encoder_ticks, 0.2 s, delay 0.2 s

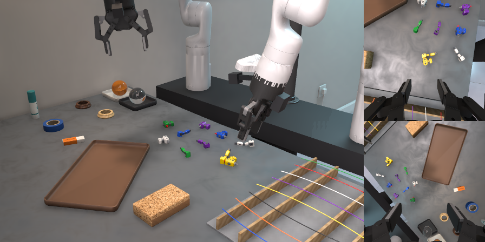R joints 20 27 7 79 -12 73 39, 530 -148 1010, -1 15 -99, 76 -64 -11, 85. L joints 1 26 -12 121 -21 29 -89, 427 179 849, 6 -28 -96, -99 -10 -3, 52. Camera 1137 661 1248, -64 -65 -41, -70 71 -1
2277,2352,2125,2948,1909,2880,2492,85,2062,2343,1913,3419,1808,2379,1036,52

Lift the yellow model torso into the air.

2277,2352,2125,2948,1909,2880,2492,85,2088,2406,1894,3455,1738,2267,1002,52
